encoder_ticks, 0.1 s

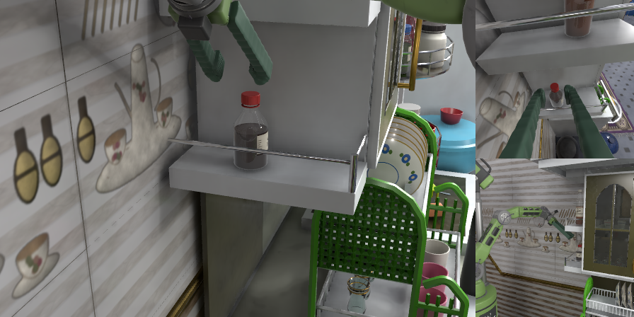R joints -68 28 63 -50 69 75, 553 589 199, 79 5 -61, 6 -100 0, 50. Torso joints 221. Camera -291 288 432, 87 31 -39, 33 -94 -1
1275,2372,2761,1484,2836,2896,50,221

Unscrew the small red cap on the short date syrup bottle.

1273,2369,2779,1459,2822,2914,50,221
